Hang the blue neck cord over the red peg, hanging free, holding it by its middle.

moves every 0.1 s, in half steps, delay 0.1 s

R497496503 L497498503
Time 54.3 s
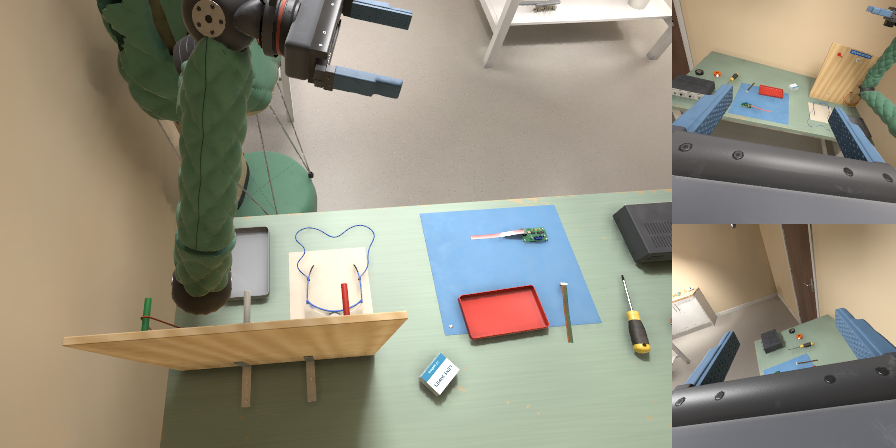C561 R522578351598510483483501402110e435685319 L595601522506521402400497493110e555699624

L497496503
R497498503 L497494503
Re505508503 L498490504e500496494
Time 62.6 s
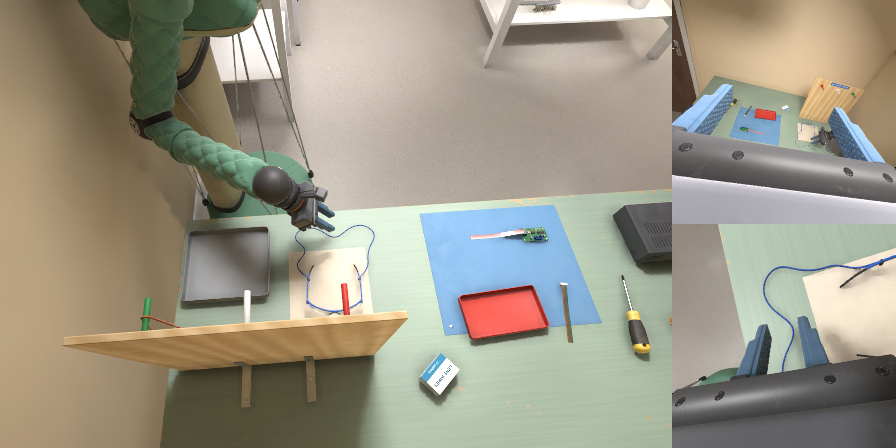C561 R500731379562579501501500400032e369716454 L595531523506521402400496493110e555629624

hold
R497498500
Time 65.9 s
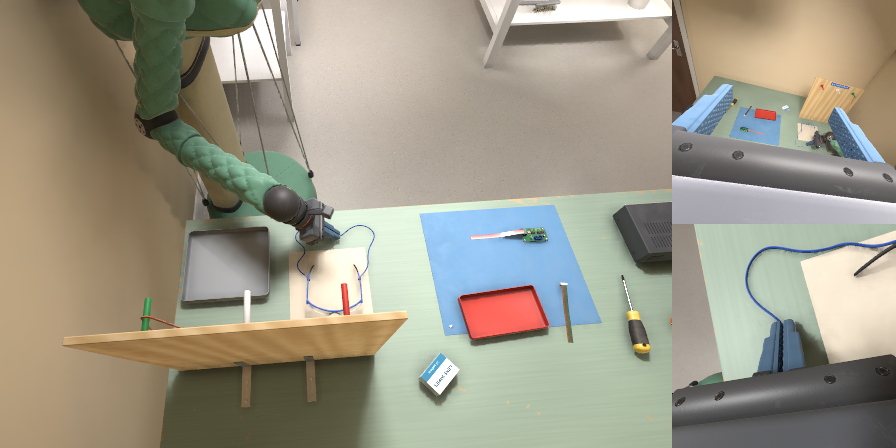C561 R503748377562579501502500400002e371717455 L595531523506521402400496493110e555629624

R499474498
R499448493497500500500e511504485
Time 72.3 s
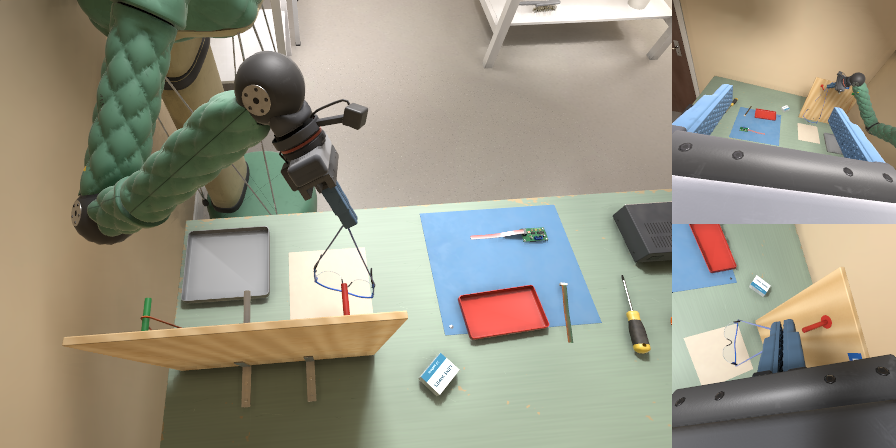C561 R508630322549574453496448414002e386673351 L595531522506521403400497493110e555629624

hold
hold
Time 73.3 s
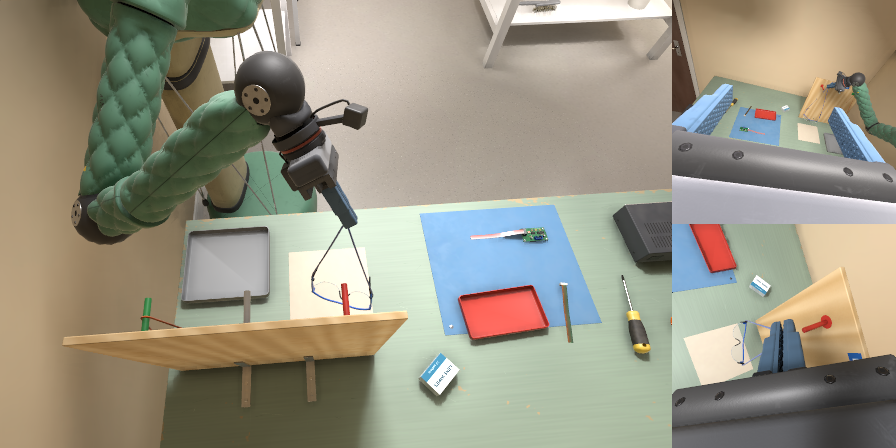C561 R508630322549574453496448414002e386673351 L595531522506521403400497493110e555629624

hold
hold
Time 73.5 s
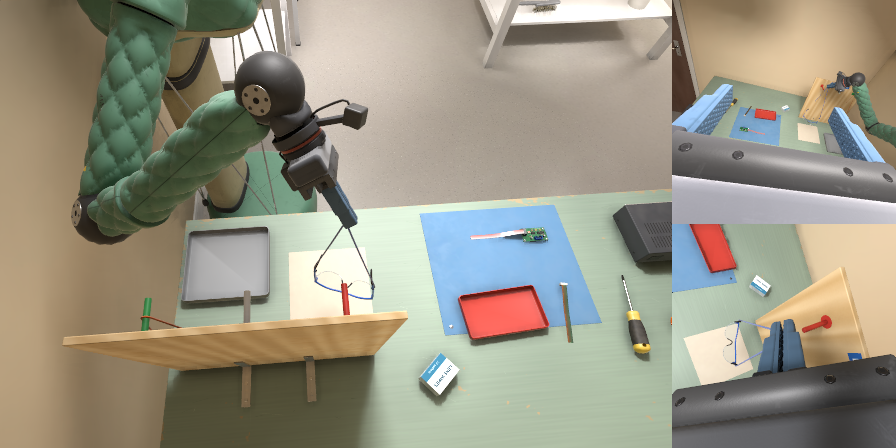C561 R508630322549574453496448414002e386673351 L595531522506521403400497493110e555629624

hold
hold
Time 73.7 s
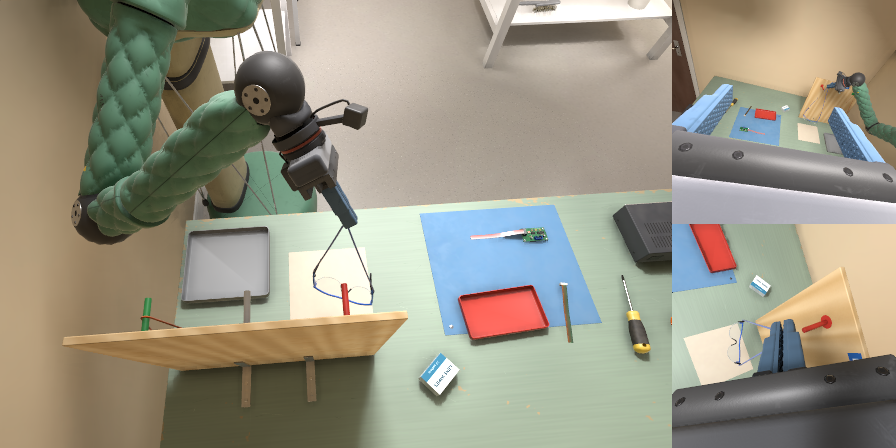C561 R508630322549574453496448414002e386673351 L595531522506521403400497493110e555629624

hold
hold
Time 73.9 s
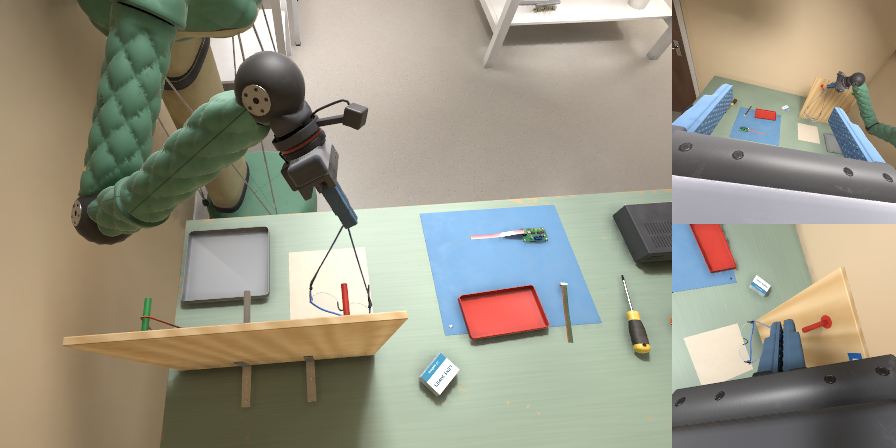C561 R508630322549574453496448414002e386673351 L595531522506521403400497493110e555629624

hold
hold
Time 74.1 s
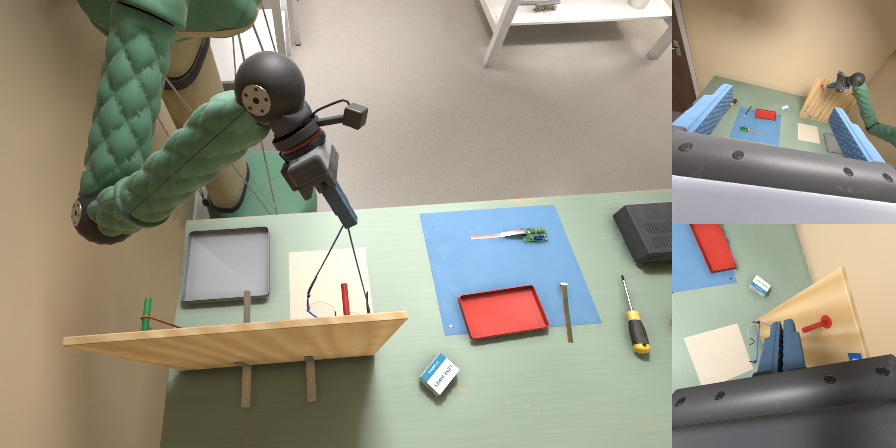C561 R508630322549574453496448414002e386673351 L595531522506521403400497493110e555629624

hold
hold
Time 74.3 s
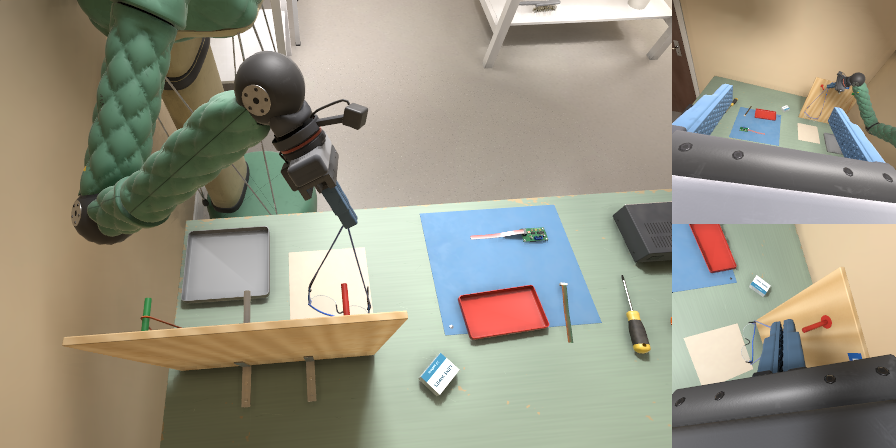C561 R508630322549574453496448414002e386673351 L595531522506521403400497493110e555629624

hold
hold
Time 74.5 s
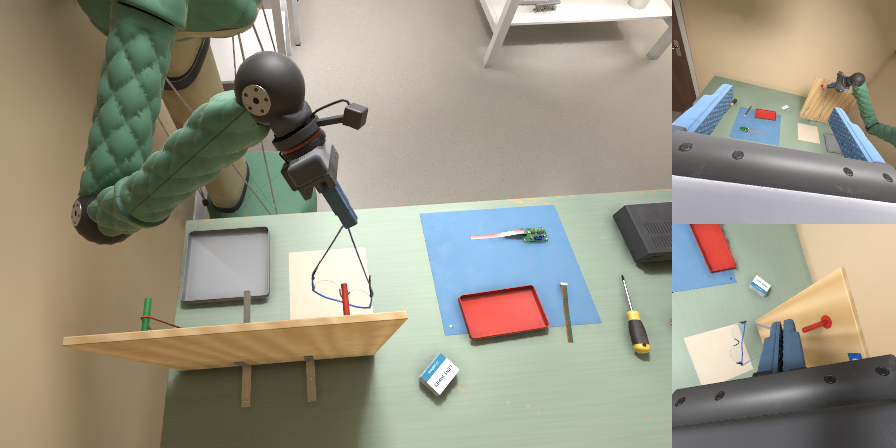C561 R508630322549574453496448414002e386673351 L595531522506521403400497493110e555629624

hold
hold
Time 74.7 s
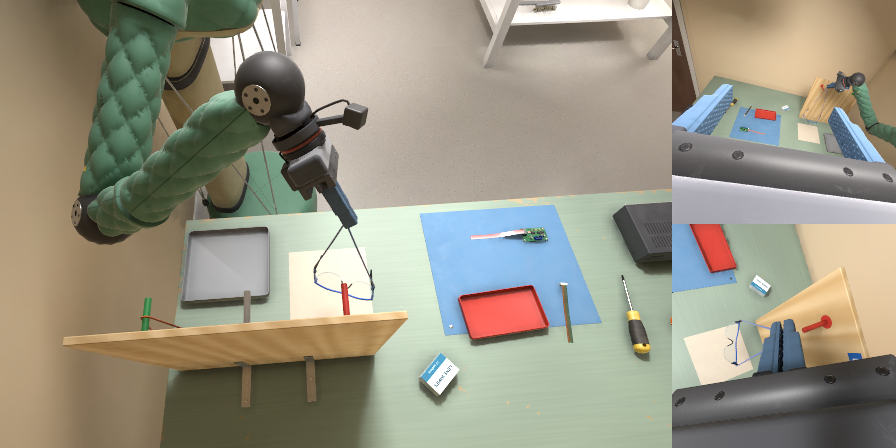C561 R508630322549574453496448414002e386673351 L595531522506521403400497493110e555629624

hold
hold
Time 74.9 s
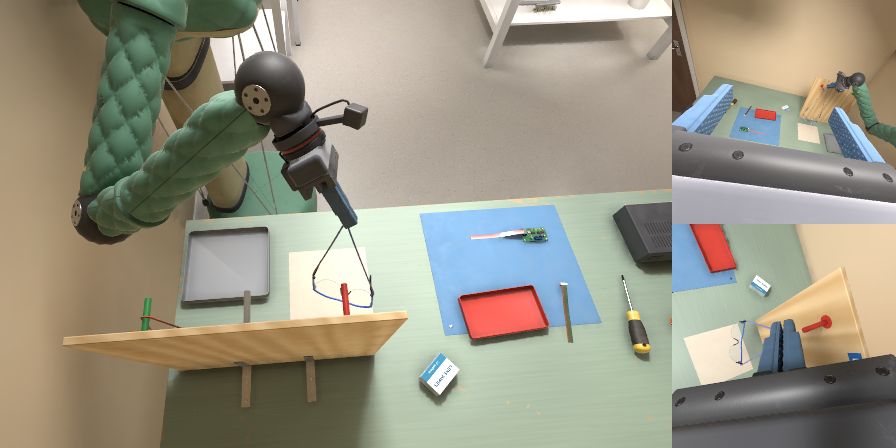C561 R508630322549574453496448414002e386673351 L595531522506521403400497493110e555629624

hold
hold
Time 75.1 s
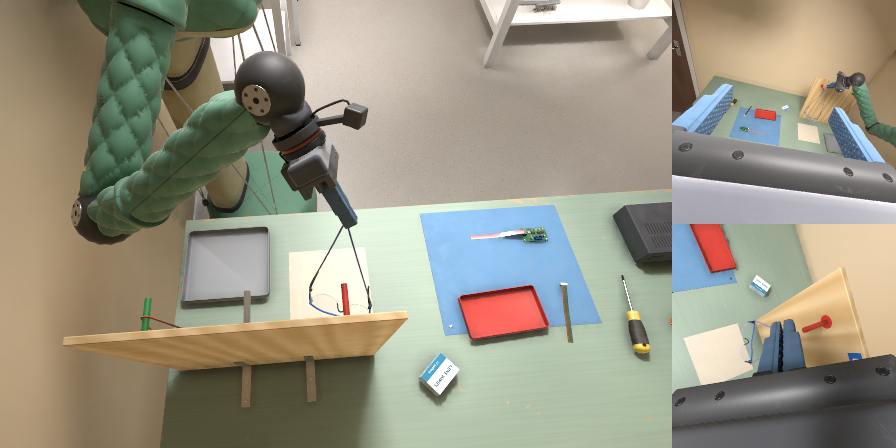C561 R508630322549574453496448414002e386673351 L595531522506521403400497493110e555629624

hold
hold
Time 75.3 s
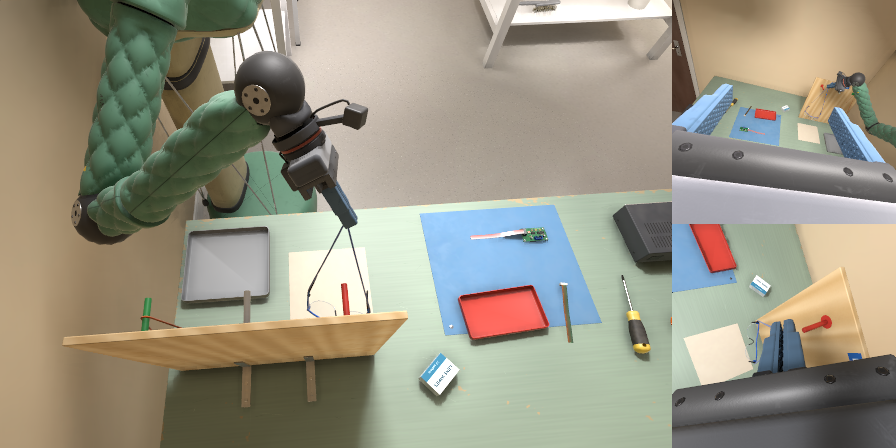C561 R508630322549574453496448414002e386673351 L595531522506521403400497493110e555629624

hold
hold
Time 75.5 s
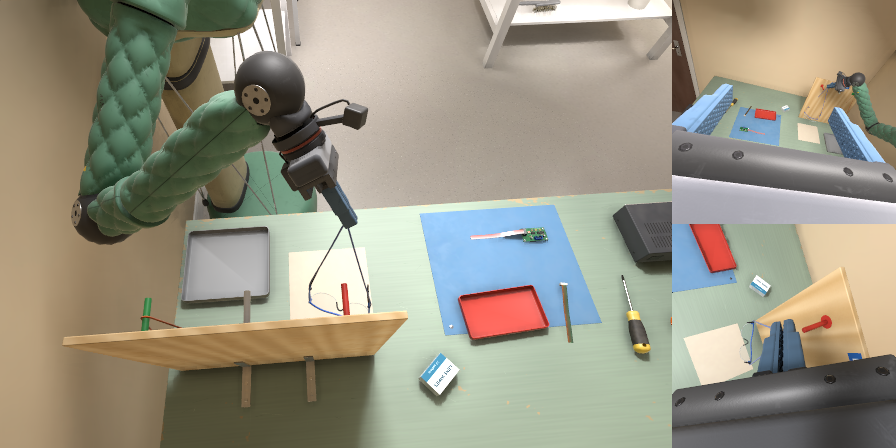C561 R508630322549574453496448414002e386673351 L595531522506521403400497493110e555629624

hold
hold
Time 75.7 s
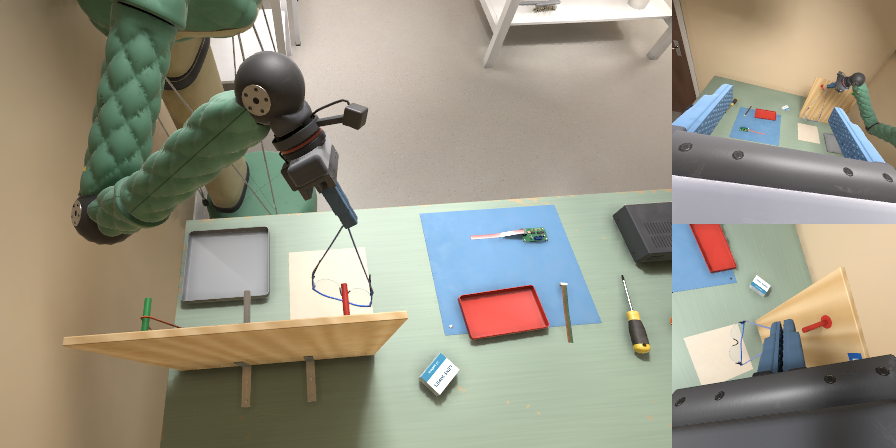C561 R508630322549574453496448414002e386673351 L595531522506521403400497493110e555629624

hold
hold
